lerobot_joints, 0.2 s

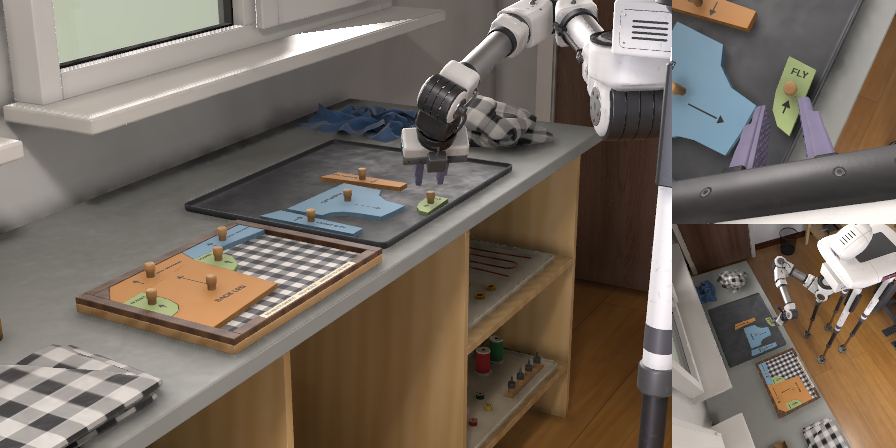R joints 54 107 -97 143 -109 102 140, 611 -30 76, 38 -49 -78, -79 -61 0, 28. Torso joints 535. Base. Camera -329 1658 670, 53 -78 -33, -83 -55 -3
{"j1.pos": 54.4, "j2.pos": 107.5, "j3.pos": -97.1, "j4.pos": 142.6, "j5.pos": -109.2, "j6.pos": 101.5, "j7.pos": 140.1, "grip.pos": 26, "t1.pos": 535.2, "forward.pos": 0.0, "left.pos": 0.0, "turn_left.pos": 0.0}

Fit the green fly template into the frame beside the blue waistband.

{"j1.pos": 54.9, "j2.pos": 107.4, "j3.pos": -97.3, "j4.pos": 142.8, "j5.pos": -109.2, "j6.pos": 101.7, "j7.pos": 140.7, "grip.pos": 26, "t1.pos": 535.2, "forward.pos": 0.0, "left.pos": 0.0, "turn_left.pos": 0.0}
